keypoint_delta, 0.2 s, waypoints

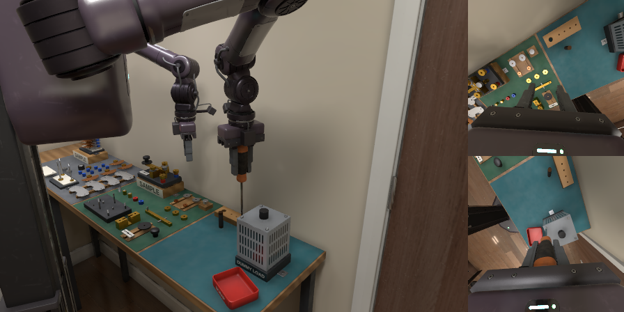R 14 347 817, 0 100 0, 88 0 47, 29. L -159 401 1070, 0 100 0, 24 0 -97, 44. Base. Camera 647, 0 36 93, 100 1 0

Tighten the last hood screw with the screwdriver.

R498500499533500507471499494 L500500500 B500500500
